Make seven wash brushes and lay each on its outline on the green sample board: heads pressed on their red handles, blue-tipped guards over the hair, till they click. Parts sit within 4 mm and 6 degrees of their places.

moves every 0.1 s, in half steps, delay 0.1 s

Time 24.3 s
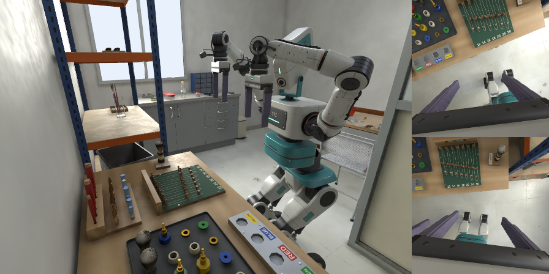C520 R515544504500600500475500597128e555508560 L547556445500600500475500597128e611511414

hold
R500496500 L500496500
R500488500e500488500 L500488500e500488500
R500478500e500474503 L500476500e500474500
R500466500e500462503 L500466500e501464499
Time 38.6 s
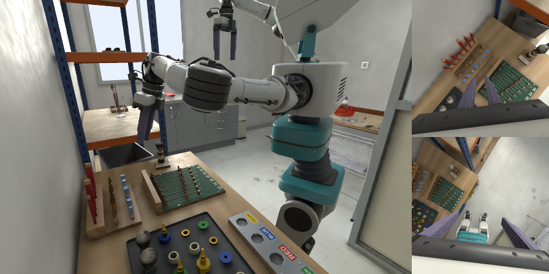C520 R523498519500600500562500579128e591462522 L440567421469595503523505597025e500514355

L433566453502486511500
L433566456502484511500
L434568460504484513500
L439564466505484514500
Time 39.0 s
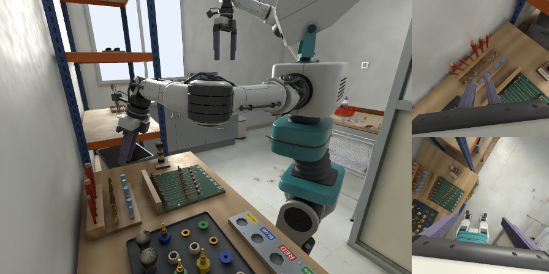C520 R523498519500600500562500579128e591462522 L425582410461592501512504599025e501519353

L447556475506482516500
L462542488505484514500e490510507
L477526499504488510500
L490512504503492506500
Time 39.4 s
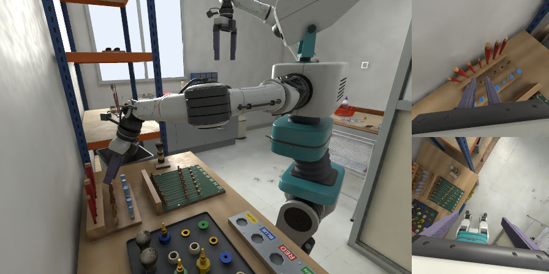C520 R523498519500600500562500579128e591462522 L414595404452588499499501600025e500521354

L497502503
hold
hold
hold
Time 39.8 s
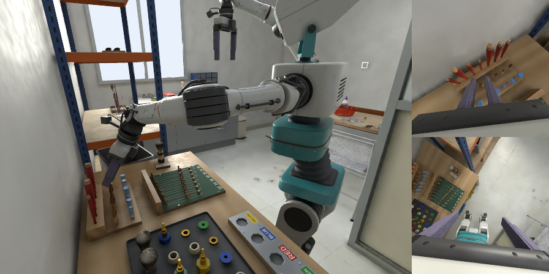C520 R523498519500600500562500579128e591462521 L412597405450587498496500600025e499522355

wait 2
L501516499
L503536497
L504556496
L504568496
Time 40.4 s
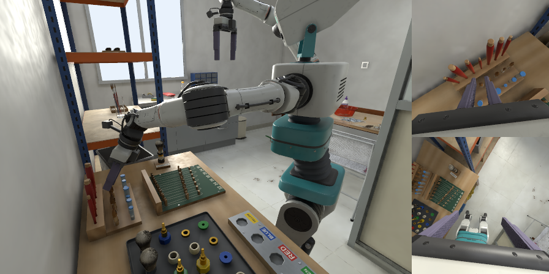C520 R523498519500600500562500579128e591462522 L413602404450587498496500600025e499522355

L503570497
L501564499
L500554500
Re499500501 L500540500e491514511
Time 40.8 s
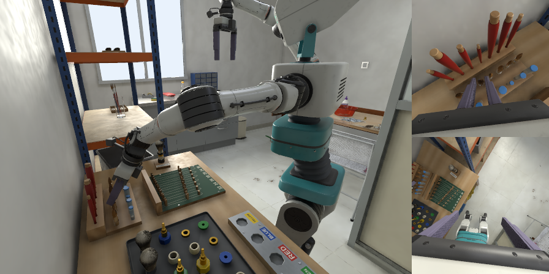C520 R523498519500600500562500579128e591462521 L413616404450587498496500600025e496524359

L500522500e497514506
L500510500e499506501
Le501506501
hold
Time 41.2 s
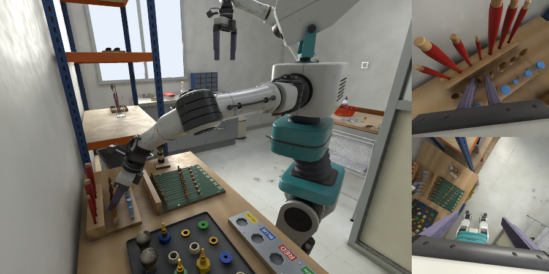C520 R523498519500600500562500579128e591462522 L413621404450587498496500600025e495526360

hold
L500500500500500500475
hold
hold
hold
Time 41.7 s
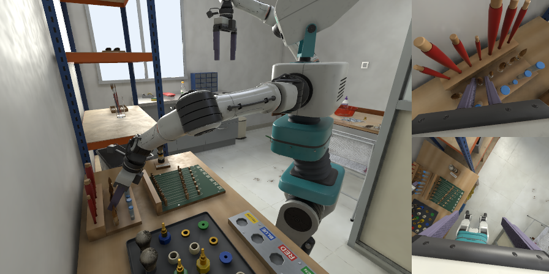C520 R523498519500600500562500579128e591462522 L413621404450587498496500600020e495527360

hold
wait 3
L500482500
L500462500
L500434500
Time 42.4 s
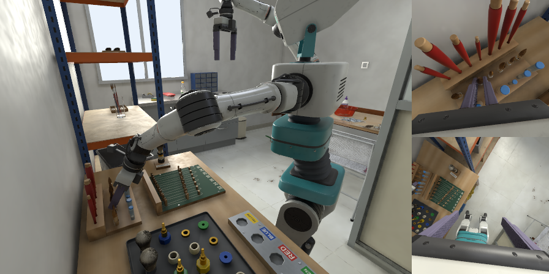C520 R522498519500600500562500579128e591462522 L413620404450587498496500600016e496526359

L499414501
L492404510
L483402520497502500500
L473406533
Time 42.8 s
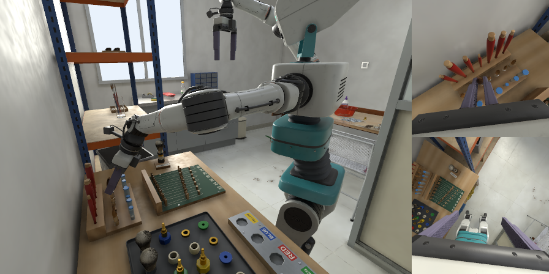C520 R523498519500600500562500579128e591462522 L413602405450587498496499600016e499524356

L464410541500502500500e476472536
L461414543
L459418538500502500500
L449438522500504500500
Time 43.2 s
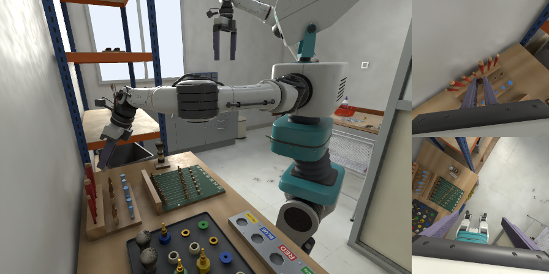C520 R523498519500600500562500579128e591462522 L406582413450587499498500600016e494519362

L442458504
L449482492
L462498485
L479502489
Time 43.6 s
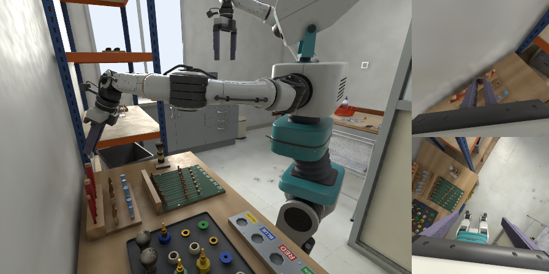C520 R522498519500600500562500579128e591462522 L395572415451587500499500600016e489516371

hold
hold
hold
hold
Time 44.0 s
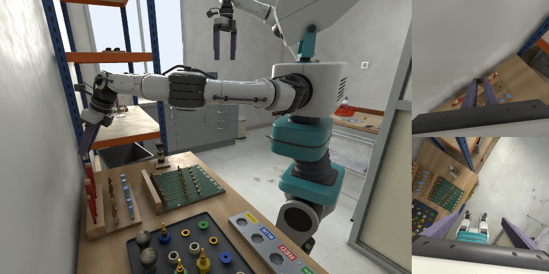C520 R523498519500600500562500579128e591462522 L392572413450587500499500600016e488516372

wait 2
L500510500
L499520499
L499520499
L500516500
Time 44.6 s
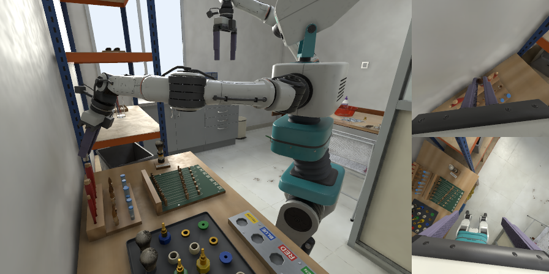C520 R523498519500600500562500579128e591462522 L392575413450587500499500600016e488516372

L501514501
L500512500
L500514500
L500514500
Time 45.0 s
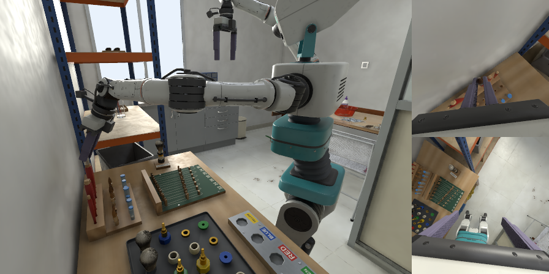C520 R523498519500600500562500579128e591462522 L392578413450587500499500600016e488517372

L501512499
hold
hold
L500508497
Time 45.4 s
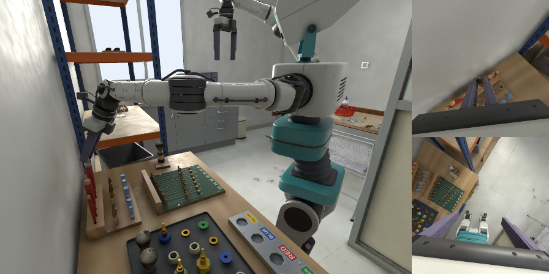C520 R523498519500600500562500579128e591462522 L392579414450586500499500600016e488518372

L500510497
L501518499499500496500
L503526497
L503532497499500493500
L503536494
L503534494
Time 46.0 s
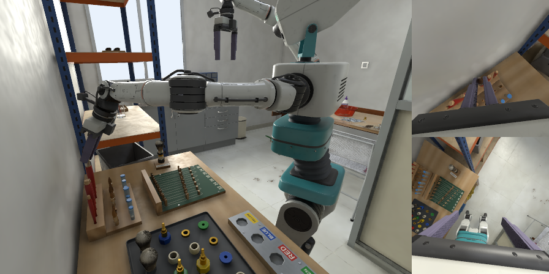C520 R523498519500600500562500579128e591462522 L392580414450587500500499600016e488518373

hold
hold
hold
L500518494499498496500
L499508493499498499500
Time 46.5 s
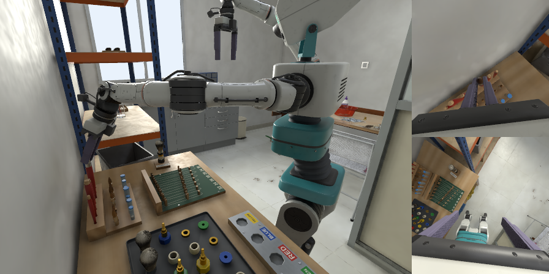C520 R523498519500600500562500579128e591462522 L392580414450587500500499600017e488519372

L497504494
L497500497499500499510
L499500499499500501509
hold
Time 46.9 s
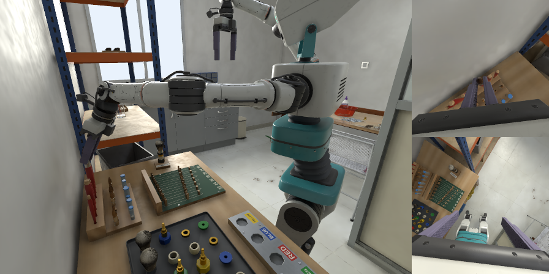C520 R523498519500600500562500579128e591462522 L392580413450587500499500600017e488518372

L500500500500500500500
hold
L500500500
hold
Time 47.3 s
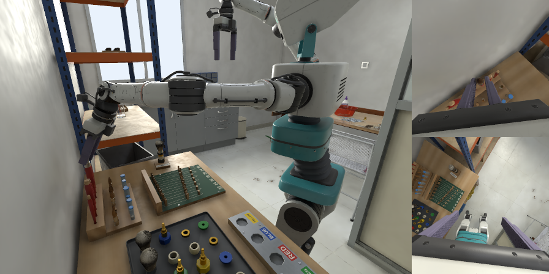C520 R523498519500600500562500579128e591462522 L392580413450587500499500600026e488518372

hold
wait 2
L514500501
L533500500
L554502500e523496460
